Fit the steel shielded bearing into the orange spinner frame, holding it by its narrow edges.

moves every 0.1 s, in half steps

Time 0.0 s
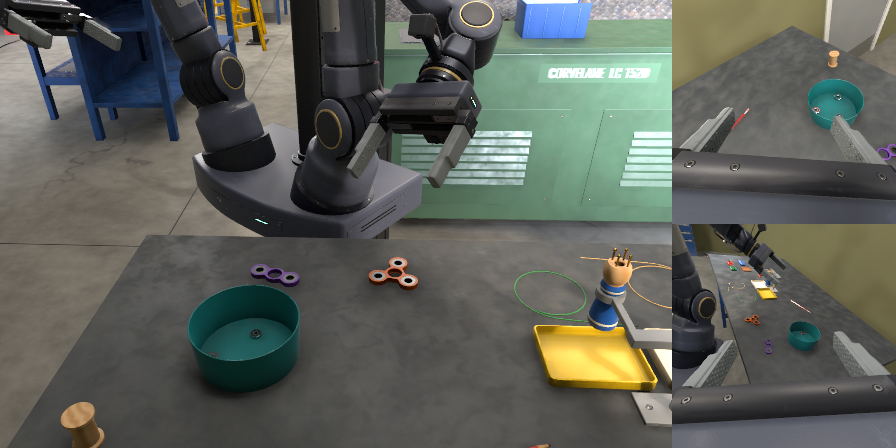C532 R406547459580529448454474415110e401509552 L514572396451551429429523566110e502505492

R500498502 L500500502
L491502497502502500500
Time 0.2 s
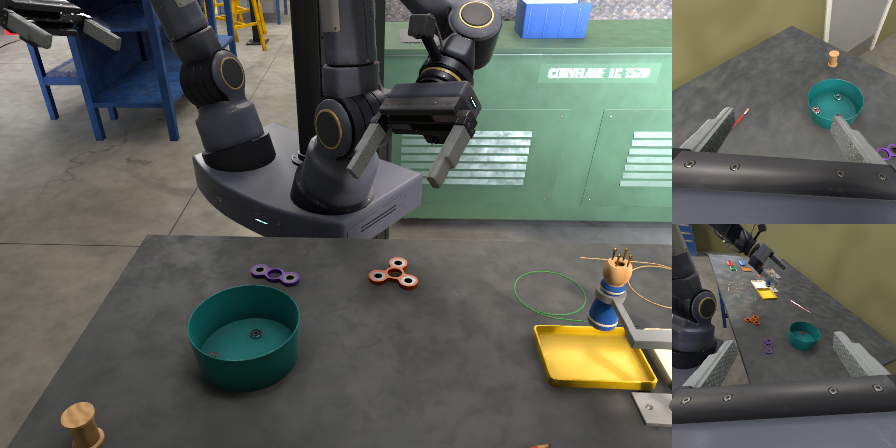C532 R406547459580529448454474415110e401509552 L514572396451551429429523566110e502505492

L475508494504504497500
R502500502 L457516487507506495500
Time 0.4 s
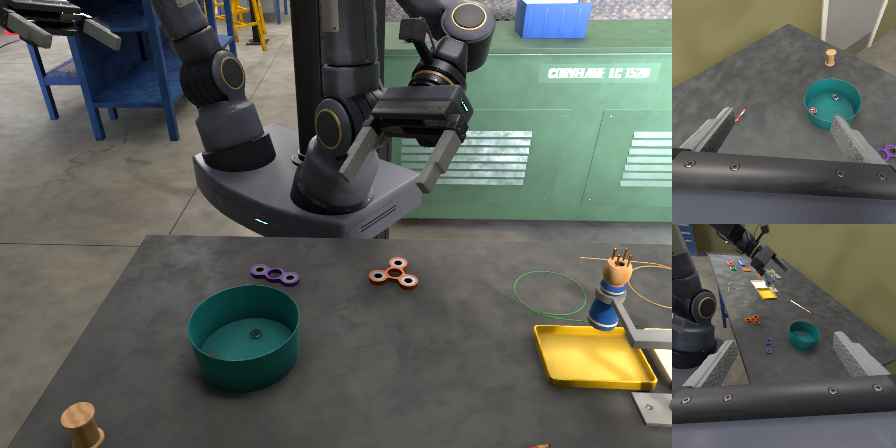C532 R406547459580529448454474415110e401509552 L510573394450553431430523568110e503505492

L442524484511508492493
L432530482516512489500
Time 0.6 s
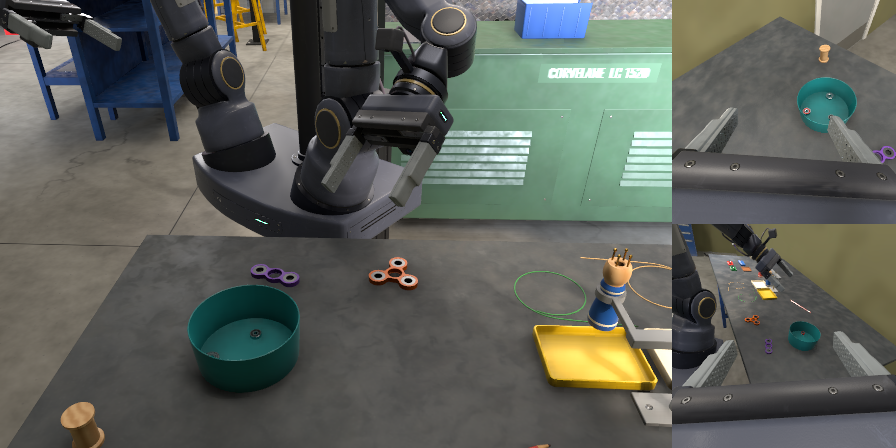C532 R406547459580529448454474415110e401509552 L503576392450558436434521572103e504504492

L423536481520516484481
L421540480523518484500
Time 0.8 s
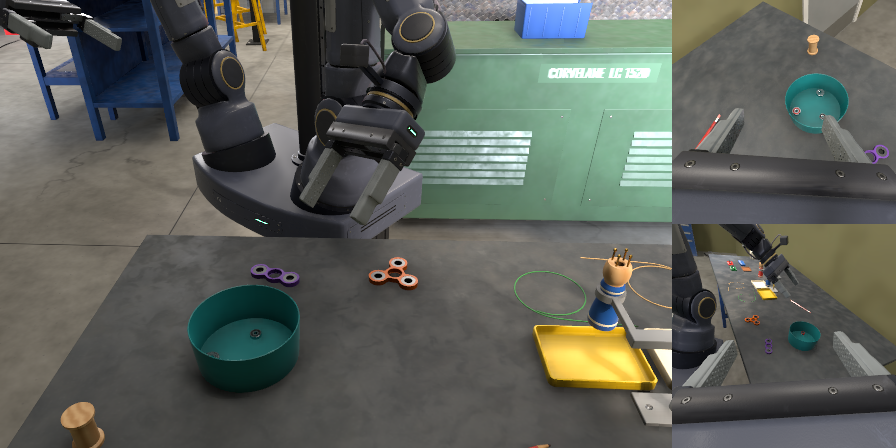C532 R406547459580529448454474415110e401509552 L494581390450567445440519578084e506504490

L425540481523518484476e519498448
L430540482523518484500
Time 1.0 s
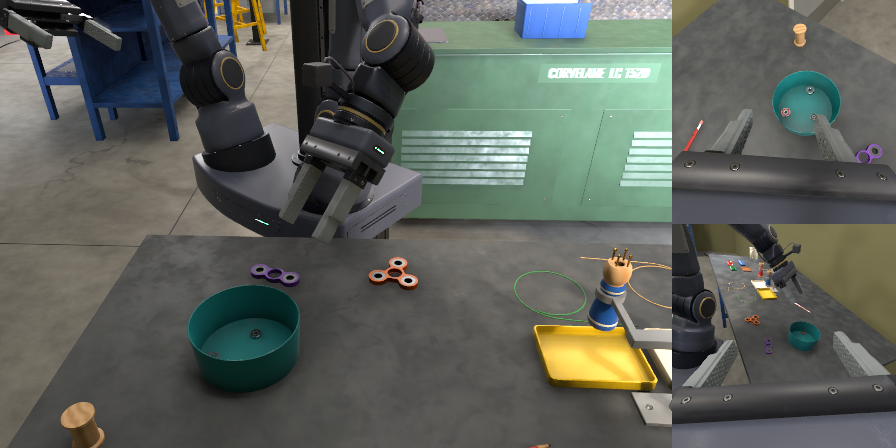C532 R406547459580529448454474415110e401509552 L486585387451574455447515583065e508504484

L430544484525518481474
L437544487522516484500
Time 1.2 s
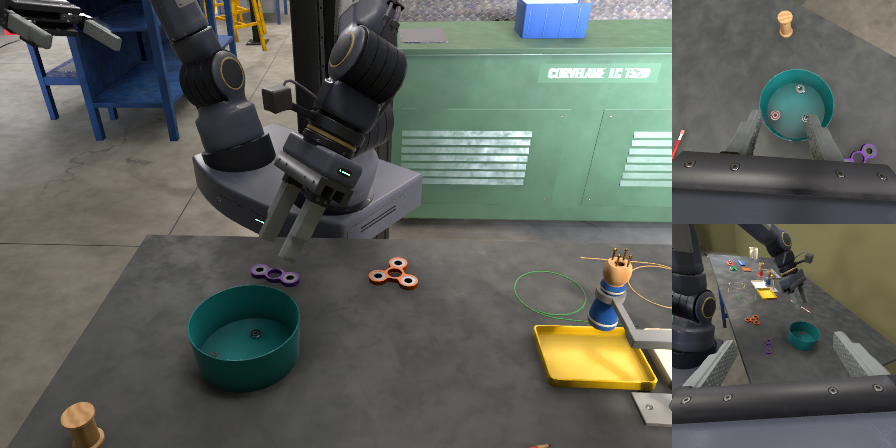C532 R406547459580529448454474415110e401509553 L478591385453581465453511588044e513504476

L450538491516514489500e583522418
L456534492515512491500e606538410
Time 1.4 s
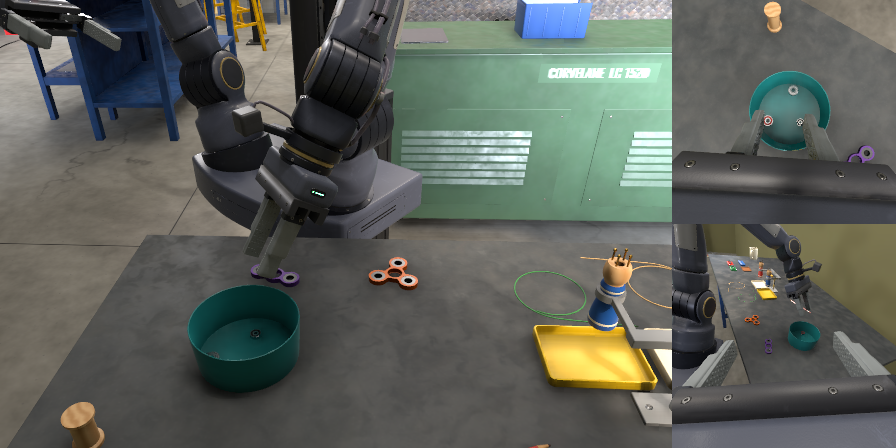C532 R406547459580529448454474415110e401509553 L473595384455585473458507591044e522506467

L457536489512512490485e599554395
L455546486512510490500
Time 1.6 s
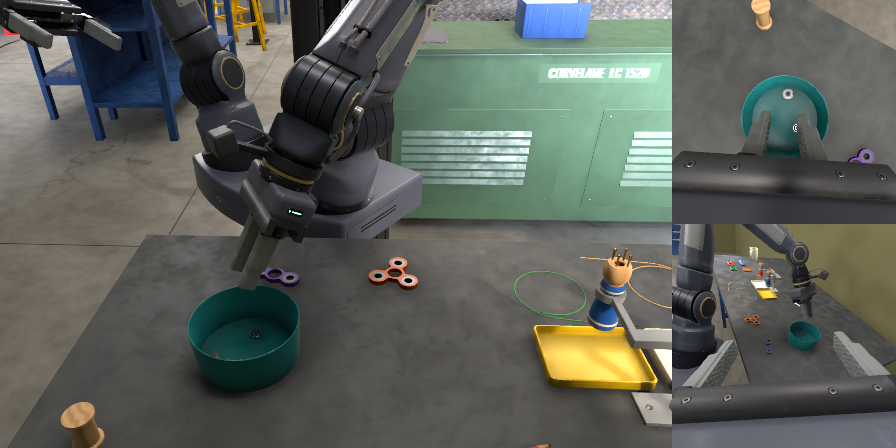C532 R407547459580529448454474415110e401509553 L468599383457588479463504593029e533512455

L457552487512508490500
L466550494509506492500
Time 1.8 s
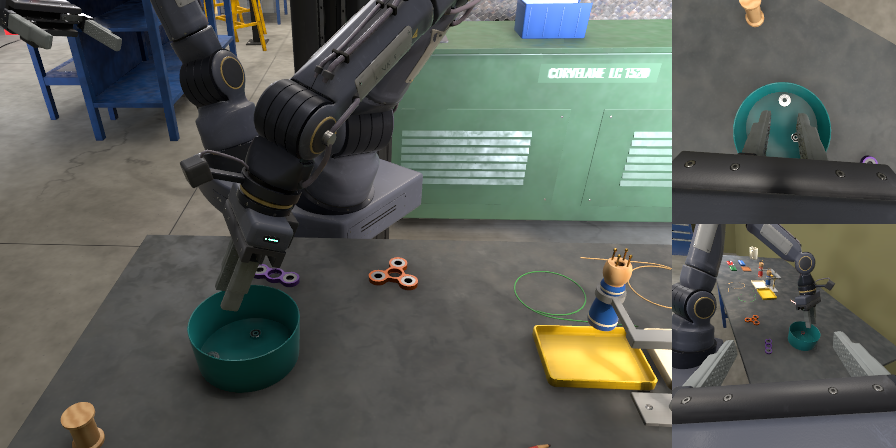C532 R407547459580529448454474415110e401509552 L463605381460590485466500594029e537519443

L481534497
L492516501
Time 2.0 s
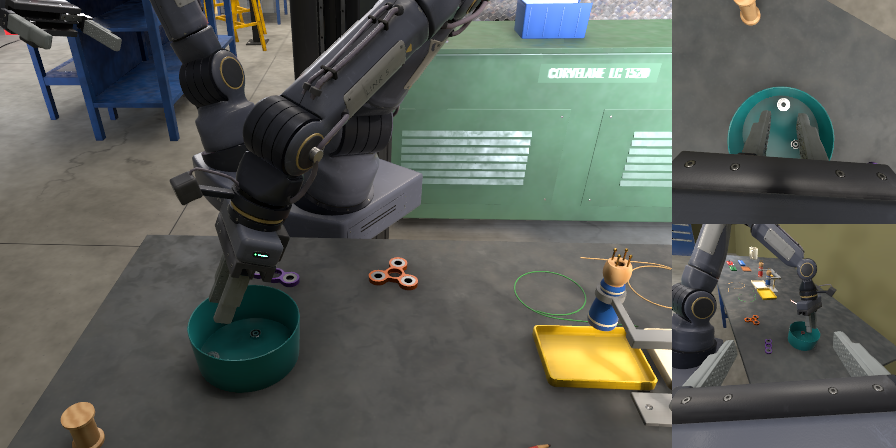C532 R406547459580529448454474415110e401509553 L462609381460591486466500594029e537522439

L498504502500500500500
L500498502
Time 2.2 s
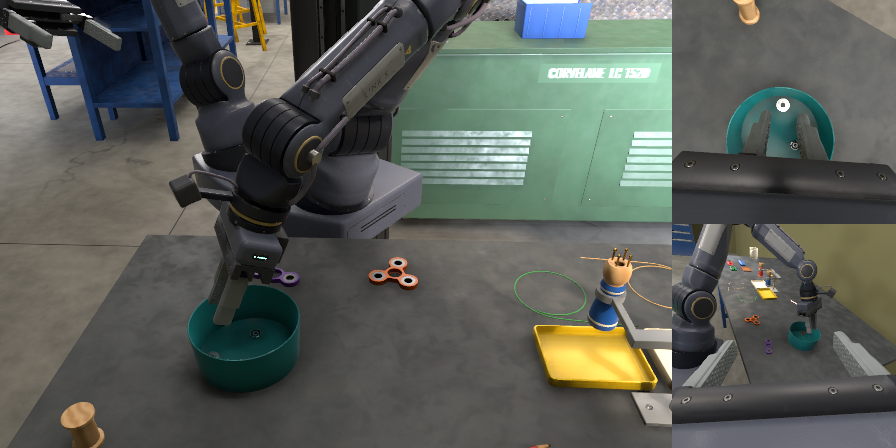C532 R407547459580529448454474415110e401509553 L461609381460591486466500594029e536522438

hold
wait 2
L503496504
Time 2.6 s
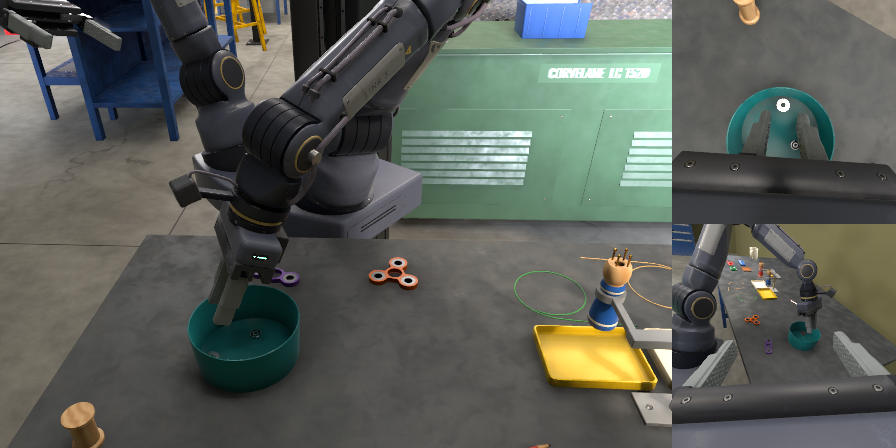C532 R407547459580529448454474415110e401509553 L462609381460591486466500594029e536522438

L503494504
hold
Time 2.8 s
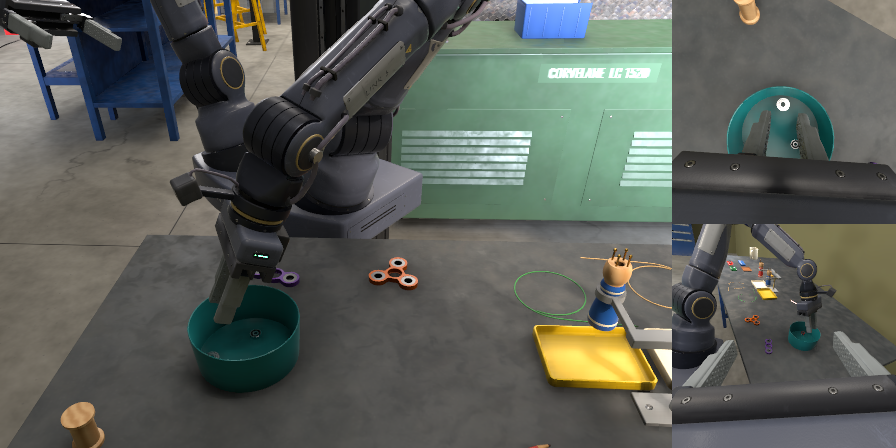C532 R407547459580529448454474415110e401509553 L462608381460591486466500594029e536522439

hold
hold
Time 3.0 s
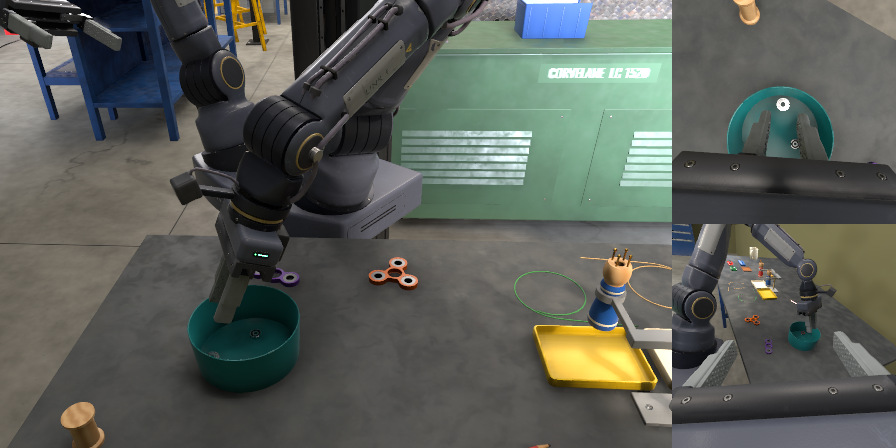C532 R407547459580529448454474415110e401509553 L462608381460591486466500594029e536522439

L494514499503500493500
L489530498505500485500
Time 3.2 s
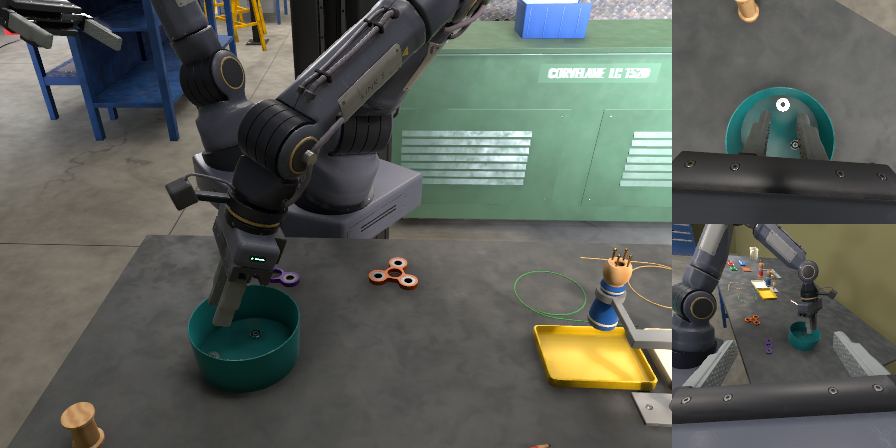C532 R407547459580529448454474415110e401509552 L461611381463592487466500594029e536523437

L487542496508502478500e472528448
L487546496510502474500e465534441
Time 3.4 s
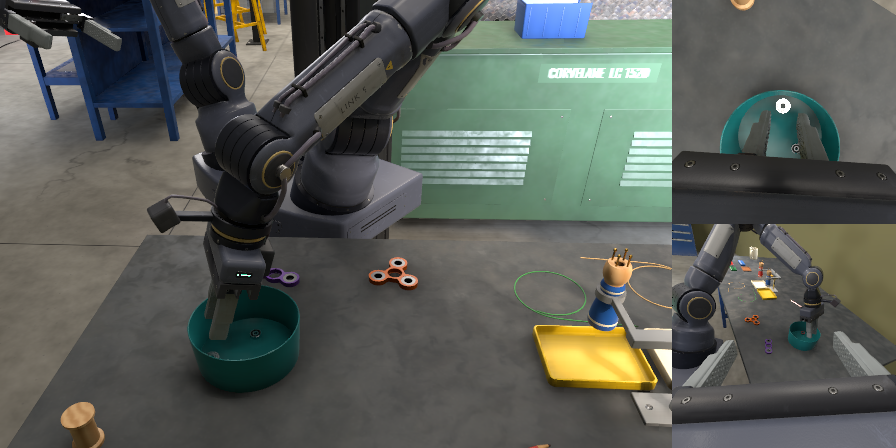C532 R406547459580529448454474415110e401509553 L459616380471595491467499594029e533526431

L491544496507500472500e460532446
L494542499506500475500
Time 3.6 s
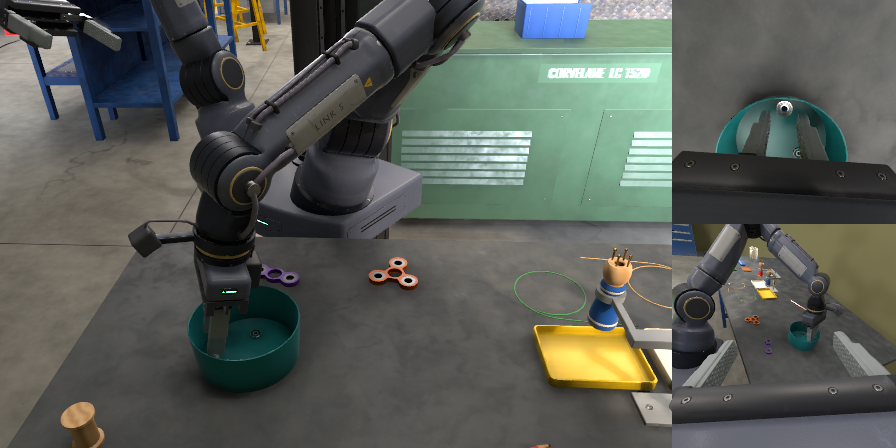C532 R407547459580529448454474415110e401509553 L458621379482598494467500594029e529529425

L494534501503500483500
L496522501503500493500
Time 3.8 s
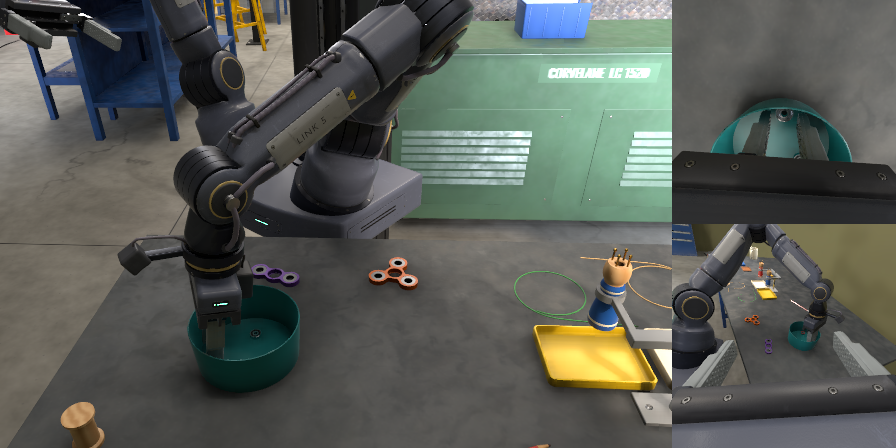C532 R406547459580529448454474415110e401509553 L458624379486599495467500594029e525531422

L498510500502500498500
hold
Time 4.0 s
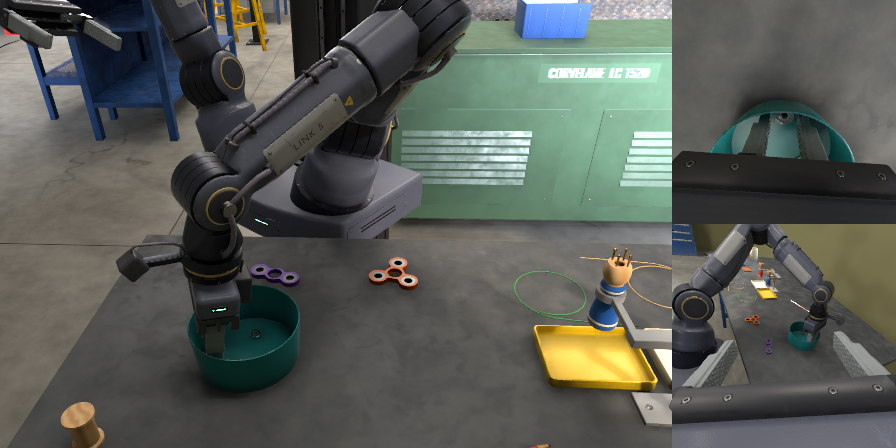C532 R407547459580529448454474415110e401509553 L458625379487599496467500594029e524533420

L500498502
hold
L500500502
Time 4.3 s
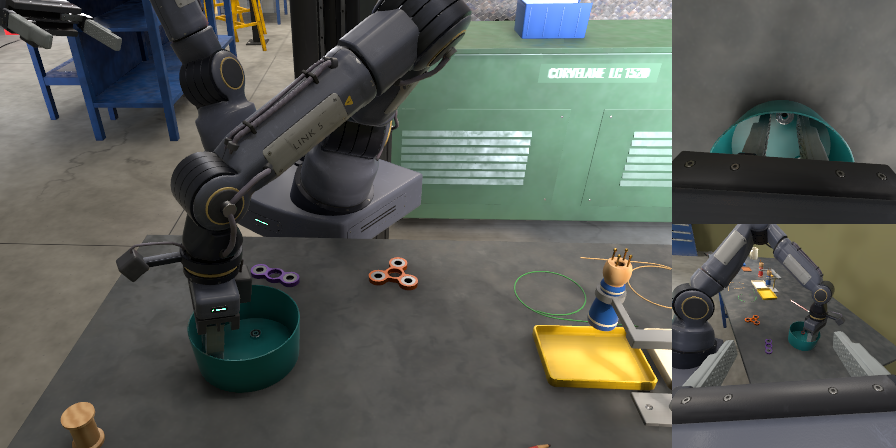C532 R407547459580529448454474415110e401509553 L458625379487599496467500594029e524532420

L500504502
L501508504498498500500
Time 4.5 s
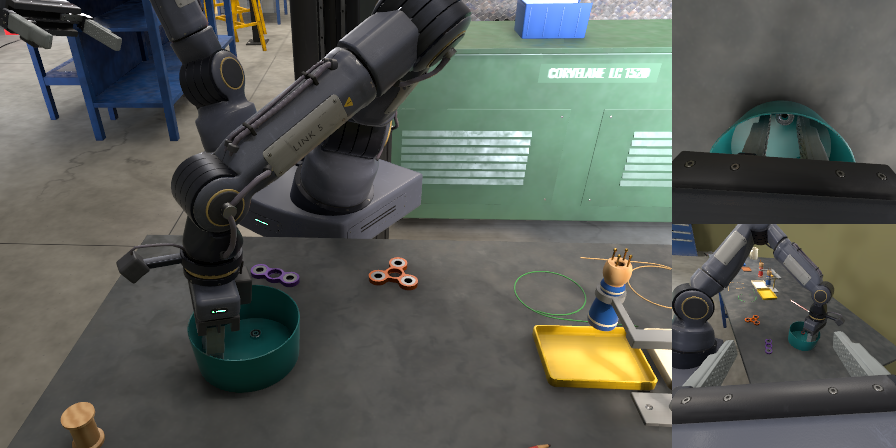C532 R407547459580529448454474415110e401509553 L458626379487599495467500594029e524533420

L501508504
L500506502
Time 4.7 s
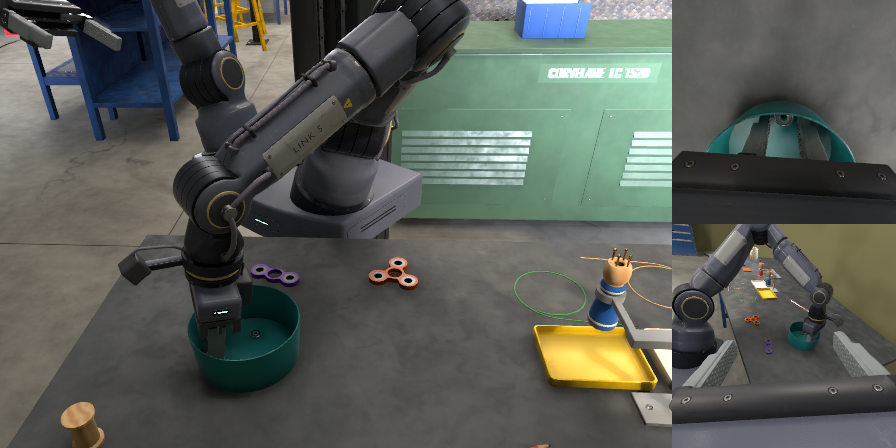C532 R407547459580529448454474415110e401509553 L458627379487599495466501594029e524533420

hold
hold
L500498502500500500497
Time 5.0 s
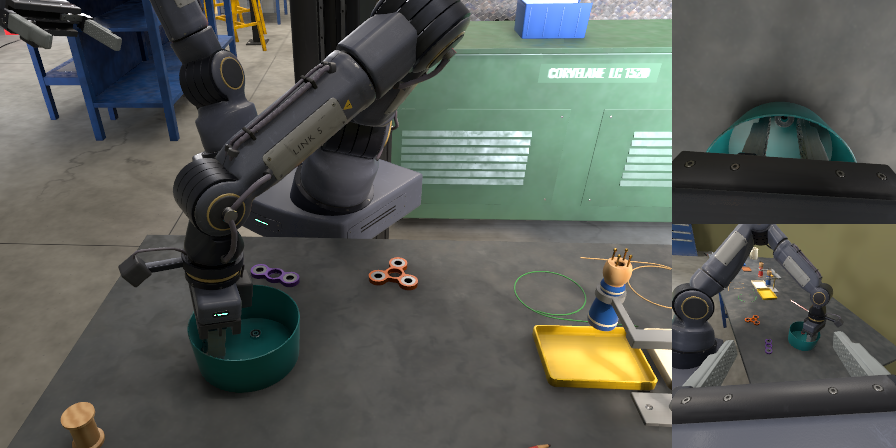C532 R407547459580529448454474415110e401509553 L458627379487599495466501594029e524533420

hold
hold
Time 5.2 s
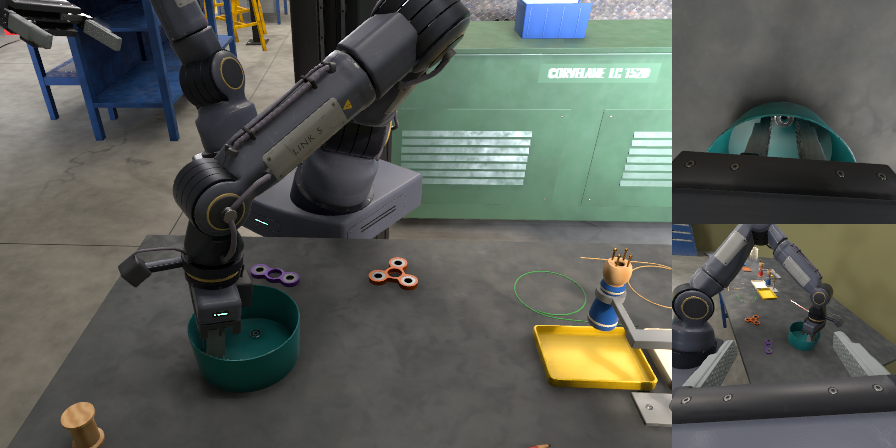C532 R407547459580529448454474415110e401509553 L458627379487599495466500594026e524533420

L500498502500500500497
hold
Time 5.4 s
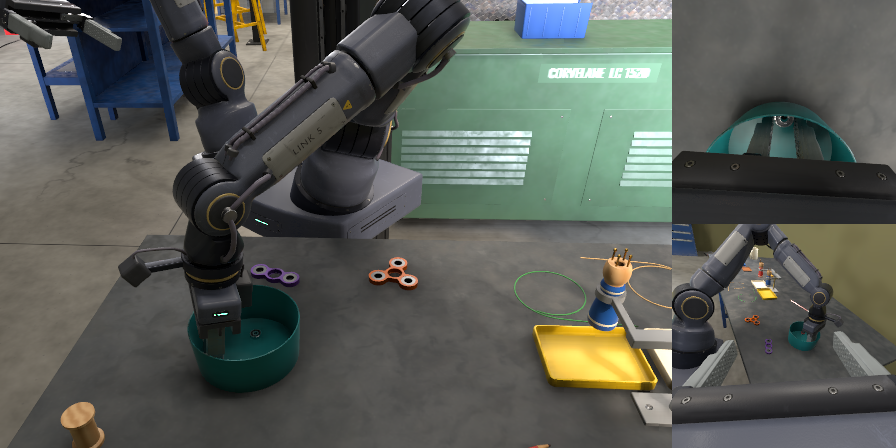C532 R407547459580529448454474415110e401509553 L457627379487599495466500594023e524533420

L500498502500500500497
hold
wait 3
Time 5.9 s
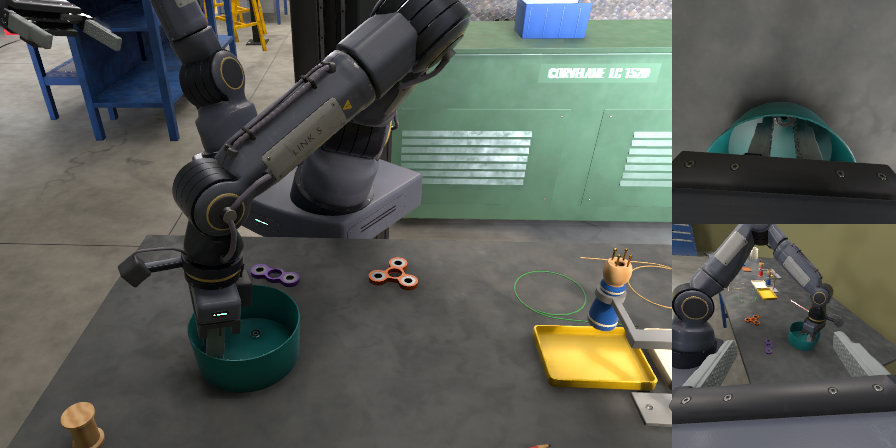C532 R407547459580529448454474415110e401509553 L457627379487599495466500594022e524533420

L505482503
L509466506
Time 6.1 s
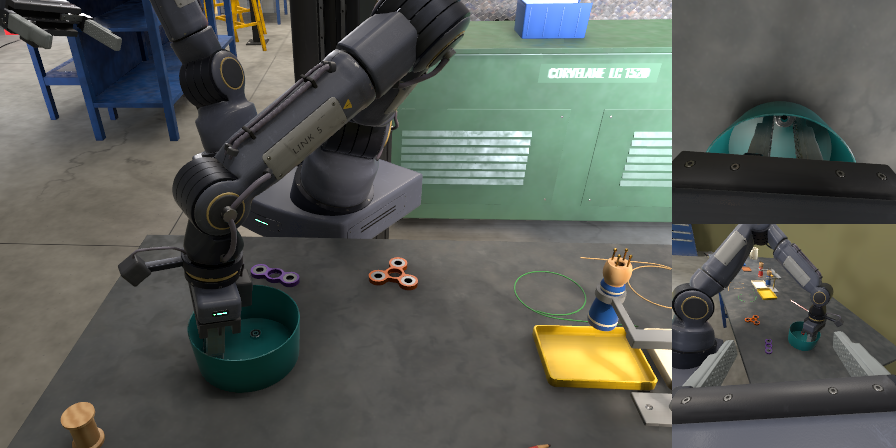C532 R407547459580529448454474415110e401509553 L458626379487599495466500594022e524532420

L519450513
L532440521e526466544
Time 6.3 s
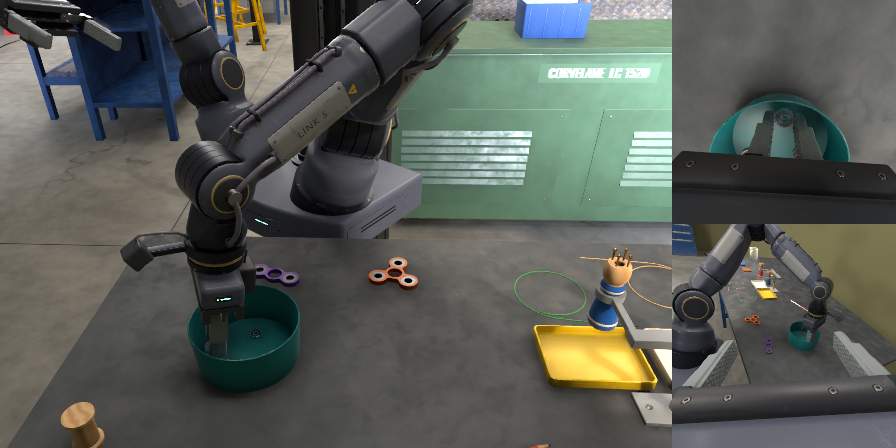C532 R407547459581529448454474415110e401509553 L460621380487599495466500594022e525529424

L551442534500496500500e534458563
L565452547500490500500e529448582
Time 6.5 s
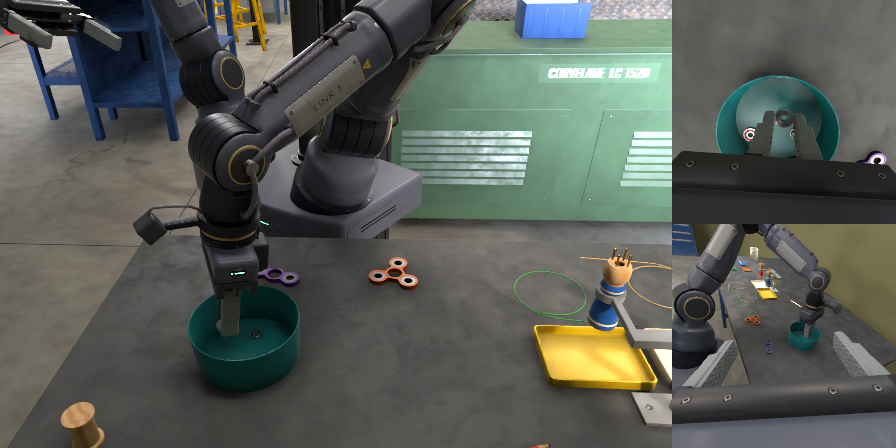C532 R407547459581529448454474415110e401509553 L465615384487599495465501594022e529524431

L575464554500484500500
L582476559502482500500
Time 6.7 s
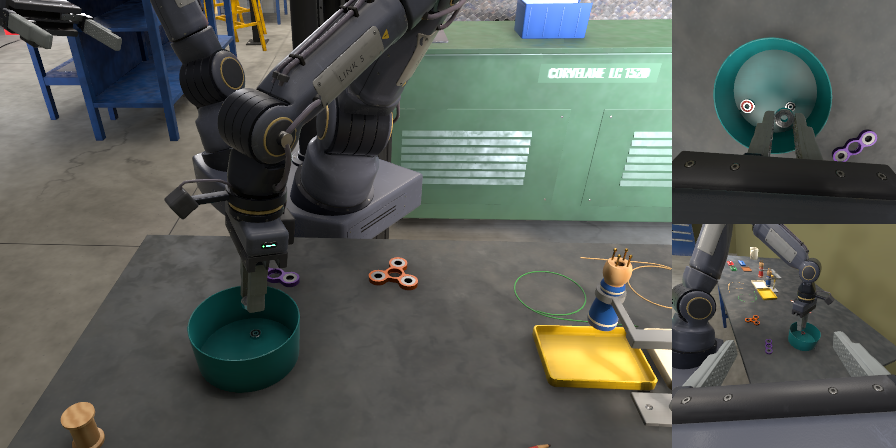C532 R407547459581529448454474415110e401509553 L473610389487599493459501591022e531518442

L584490558502480500500
L584498558500478500500
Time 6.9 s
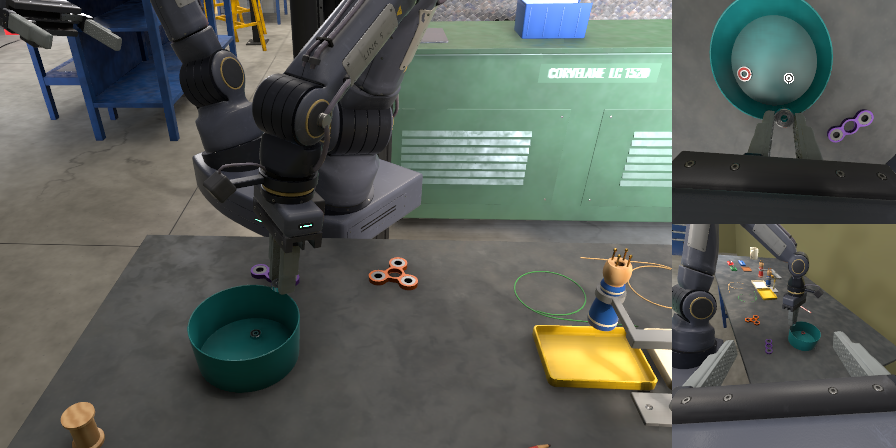C532 R407547459581529448454474415110e401509553 L482609396488599493453500588022e530512454

L582504559500478500500
L582506559502478500500
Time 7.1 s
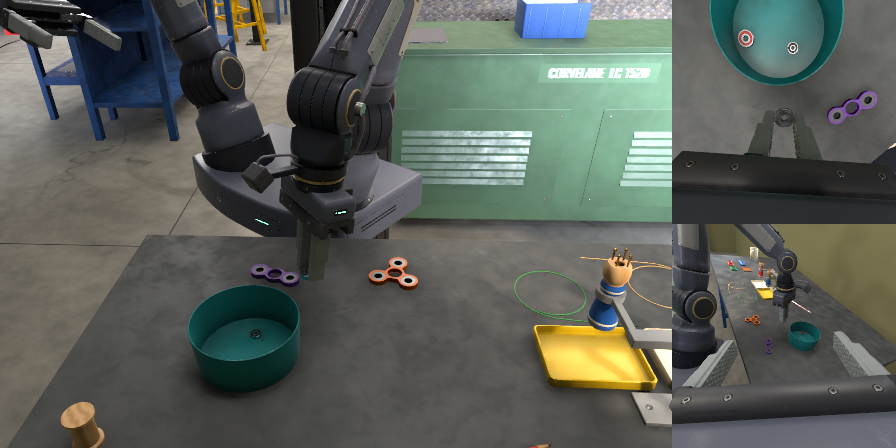C532 R406547459581529448454474415110e401509552 L491610402488599492445500584022e526508465

L586512560502476500500
L584518560500478500500
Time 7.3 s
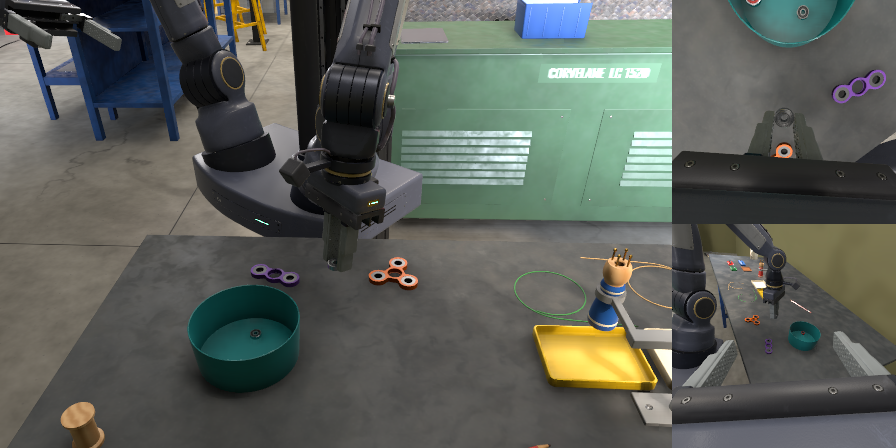C532 R406547459581529448454474415110e401509552 L498611407489599492440500580022e521505474

L579526557500482500500
L575532554500484500500
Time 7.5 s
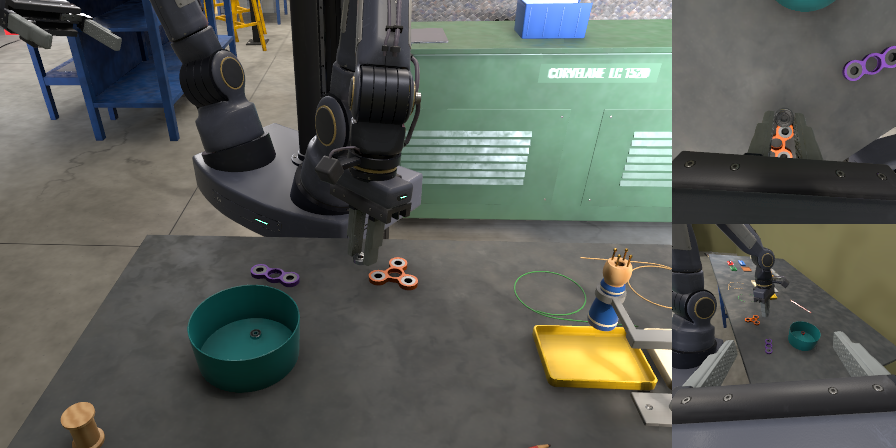C532 R406547459581529448454474415110e401509552 L507613413489599490434500575022e517505479

L561536544502490498500
L549540534502494498500
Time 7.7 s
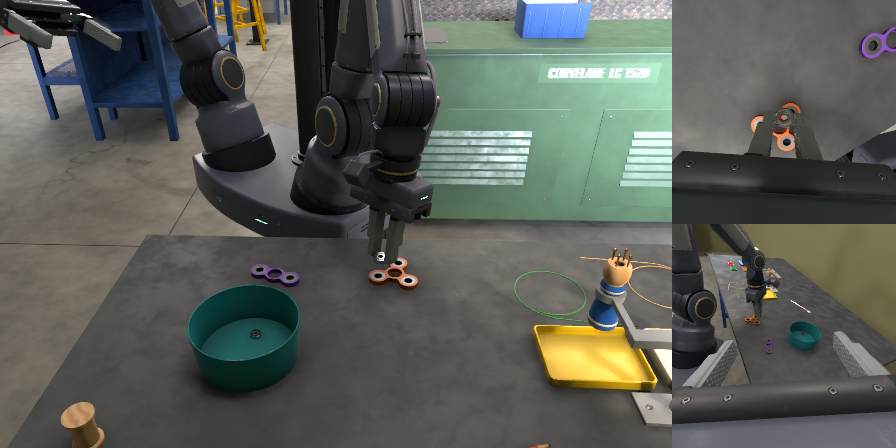C532 R406547459581529448454474415110e401509552 L516618420490599490429500571022e516504480

L532536523
L519526515
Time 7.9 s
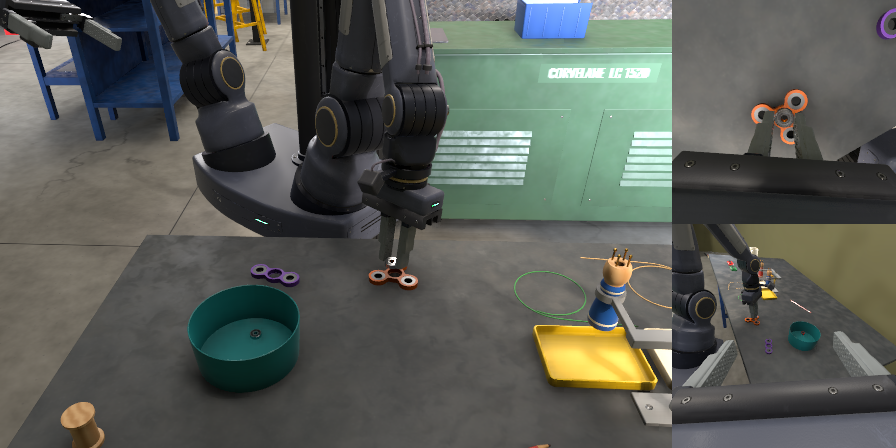C532 R407547459581529448454474415110e401509552 L519622422490599490428500570022e517505478

L510514508
hold
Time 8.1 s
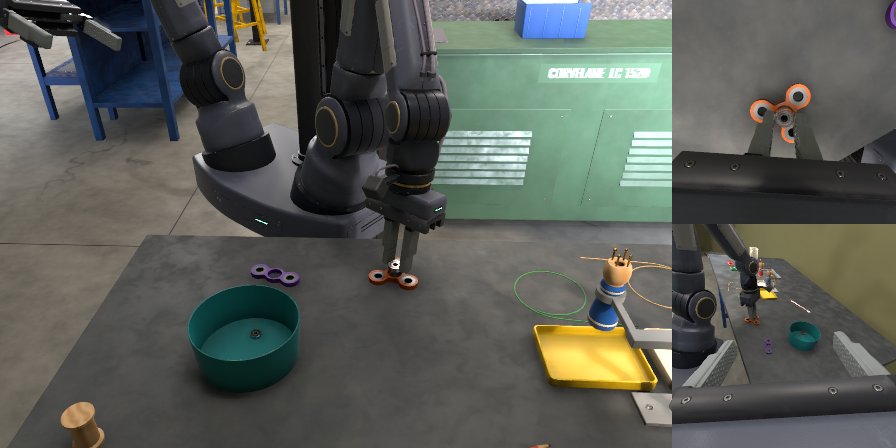C532 R407547459580529448454474415110e401509552 L520624423490599490428500570022e518505477

L500500502
hold
hold
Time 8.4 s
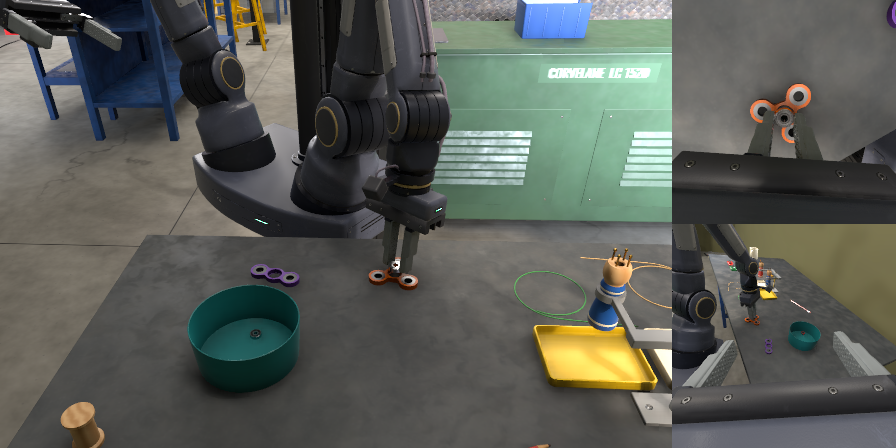C532 R406547459580529448454474415110e401509552 L520624423490599490428500570022e518505477

L500502502
L498504502
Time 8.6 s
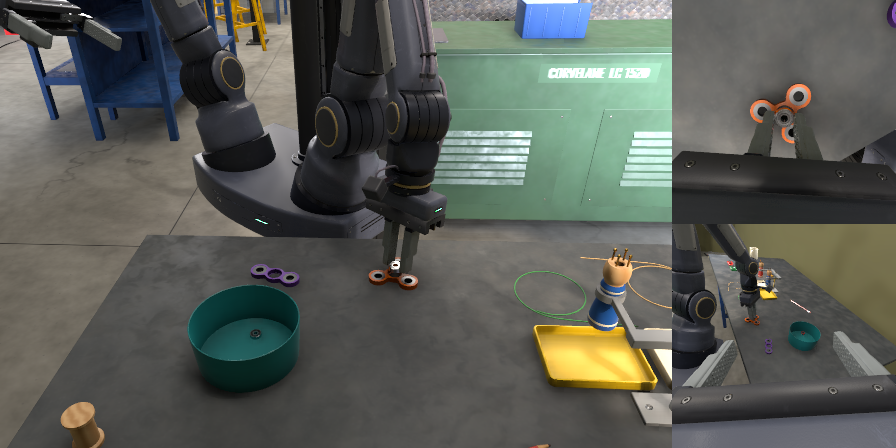C532 R406547459580529448454474415110e401509552 L520625423491599490428500570022e518505476

L498506502
L500506502
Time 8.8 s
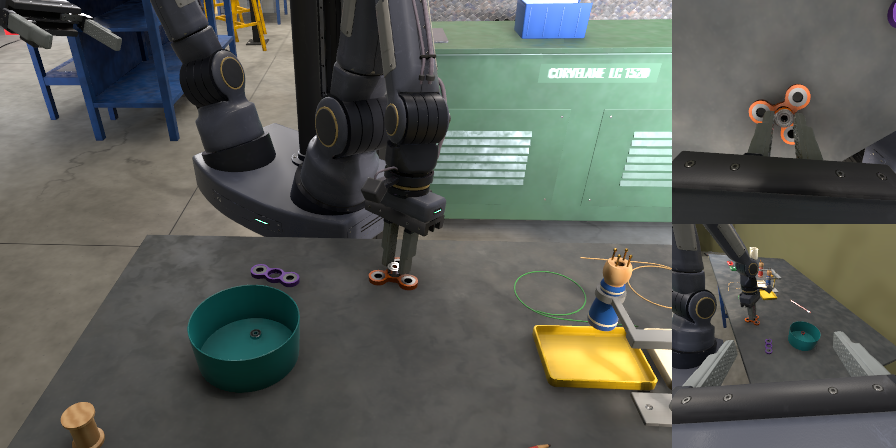C532 R406547459580529448454474415110e401509552 L520625423491599490428500570022e519505476

L502504502
L502504502
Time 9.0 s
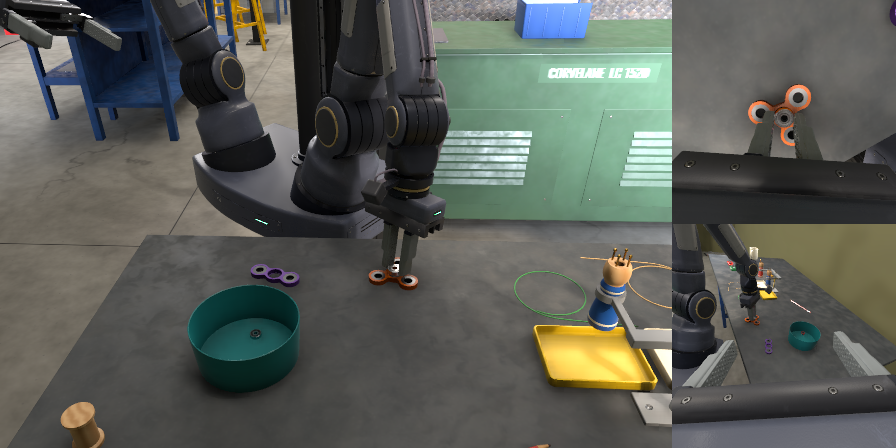C532 R407547459580529448454474415110e401509552 L520626423491599490428500570022e519505475

L500504500
L500506500
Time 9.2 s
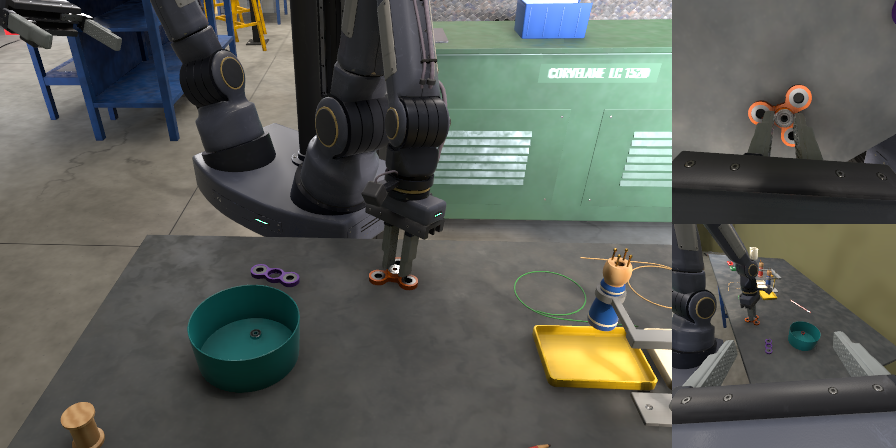C532 R407547459580529448454474415110e401509552 L520627423491599490428500570022e519505474

hold
L500502502
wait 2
L500500502500500500505
hold
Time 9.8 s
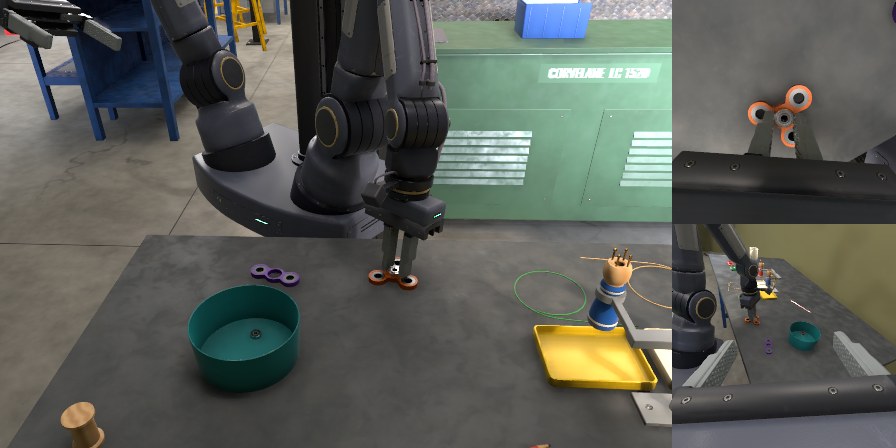C532 R407547459580529448454474415110e401509552 L520627423491599490428500570022e520505474

L500498502
hold
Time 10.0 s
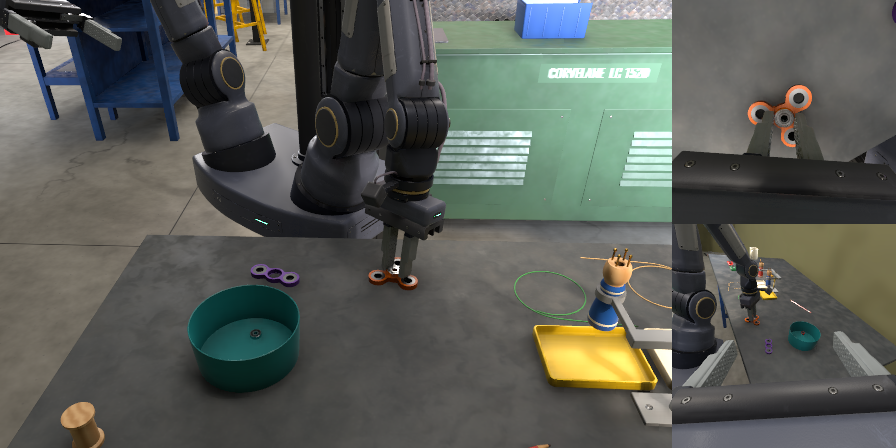C532 R407547459580529448454474415110e401509552 L520627423491599490428500570023e519505474

hold
L502496500
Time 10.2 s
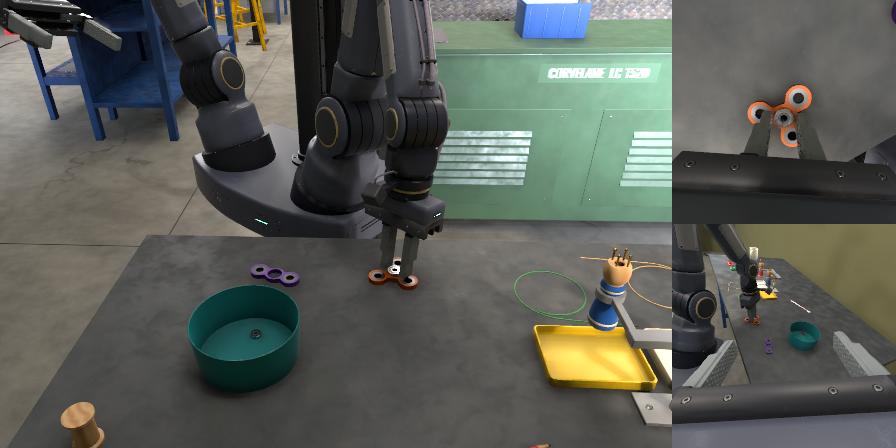C532 R406547459580529448454474415110e401509552 L520627423491599490428500570027e519505474

L502488500
L500482502500500500486
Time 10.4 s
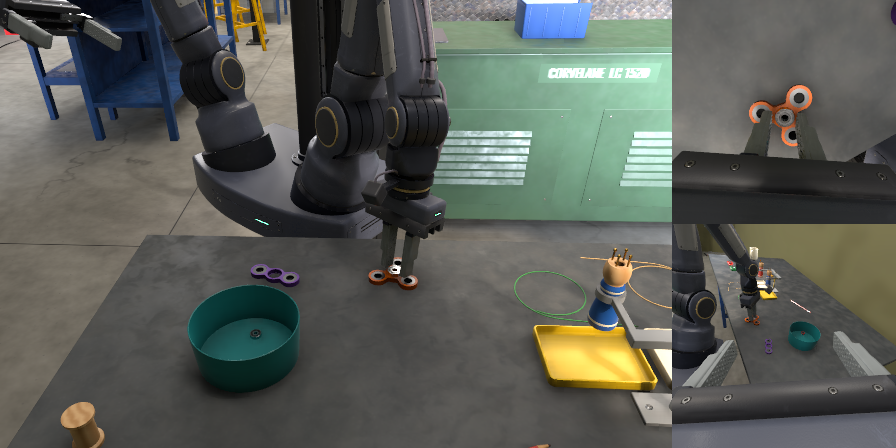C532 R407547459580529448454474415110e401509552 L520626423491599490428500570027e519505475

L498488500510500490500
L498498498519500482500
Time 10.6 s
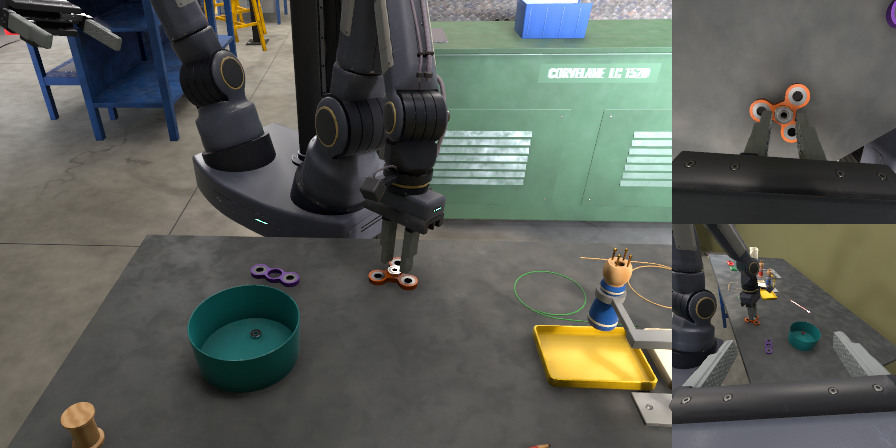C532 R407547459580529448454474415110e401509552 L520624423493600493429500570027e518505476

L499504496514500485500
L500504500
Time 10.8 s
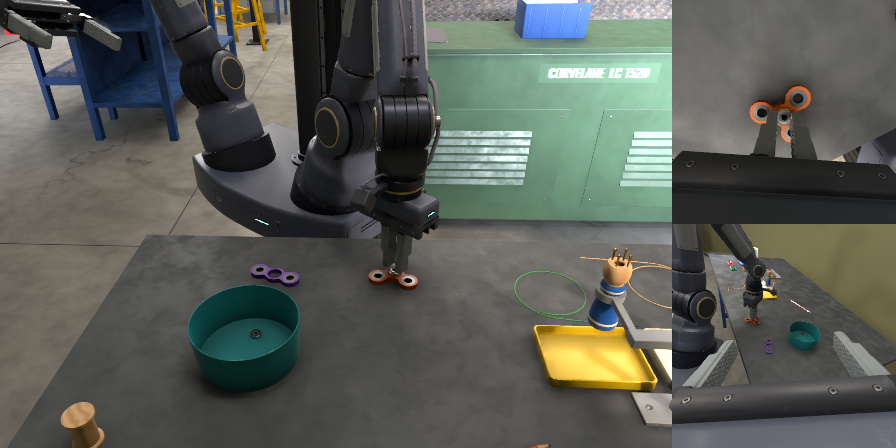C532 R406547459580529448454474415110e401509552 L520625423499600499429500570013e520505473

L500506502
L500508502
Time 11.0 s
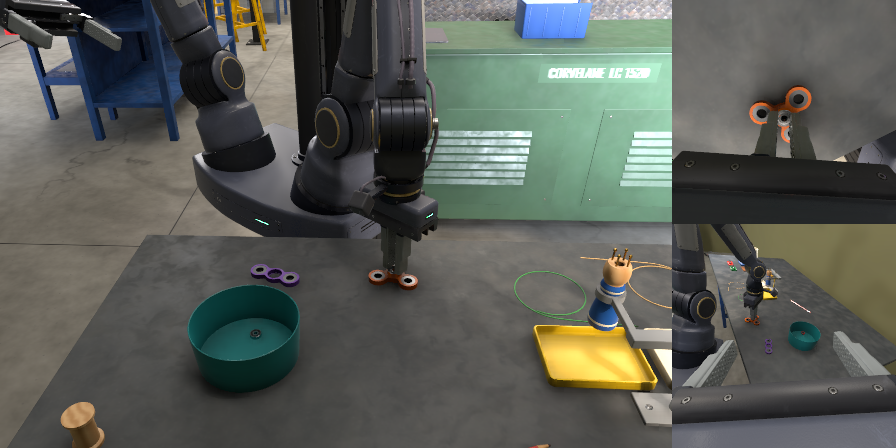C532 R406547459580529448454474415110e401509552 L520625423500600500429500570013e520506472

L500510502
L500510502
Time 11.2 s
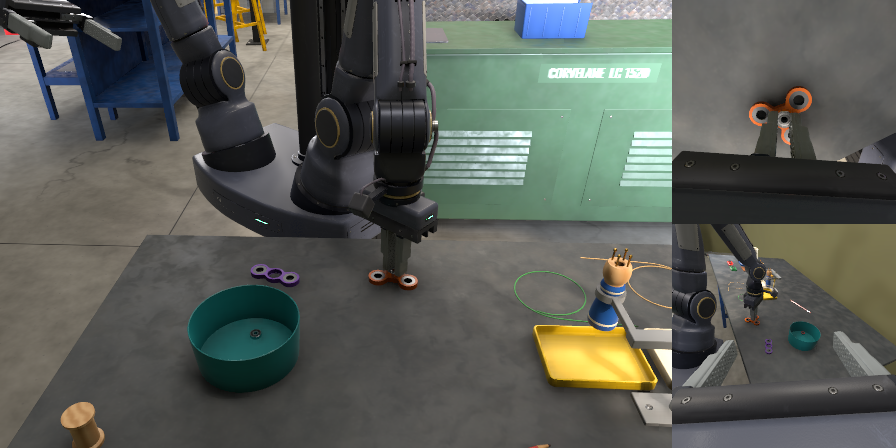C532 R406547459580529448454474415110e401509552 L520626423500600499429500570013e521506471

L500516502
L500522502
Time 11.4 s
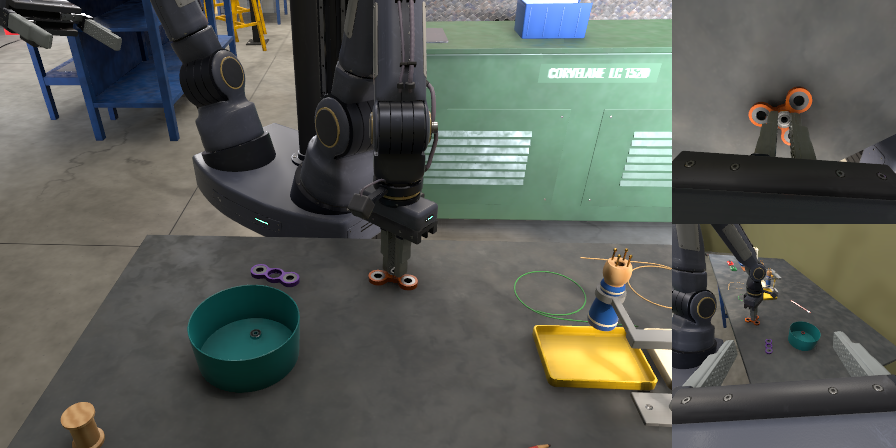C532 R406547459580529448454474415110e401509552 L520626423500600499428501570013e521506470

L500524502
L502500500
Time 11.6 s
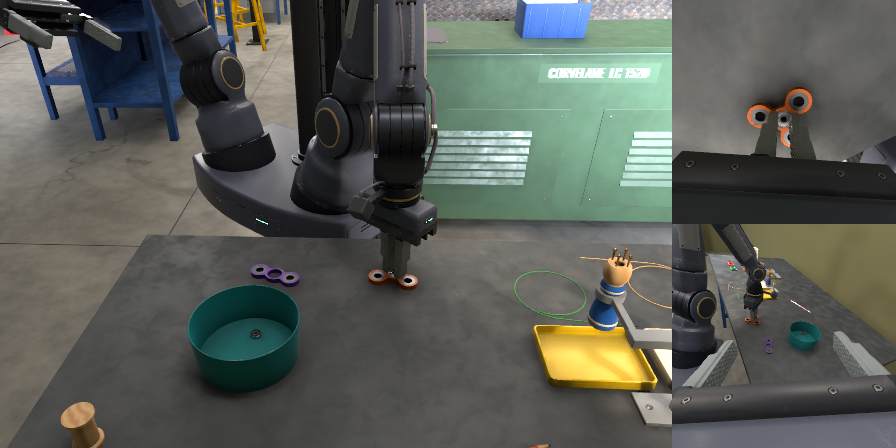C532 R406547459580529448454474415110e401509552 L520627423500600500429500570013e522506470

hold
hold
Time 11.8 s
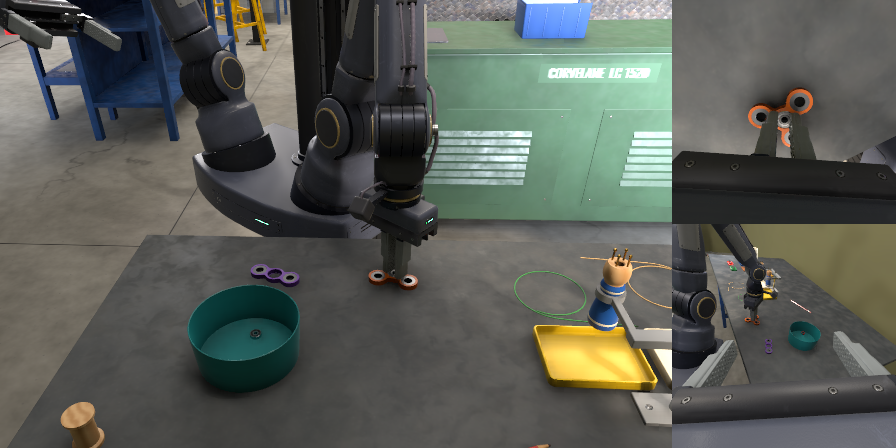C532 R406547459580529448454474415110e401509552 L520627422500600500429500570013e522506470

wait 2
L500498502
L500490500498500498508
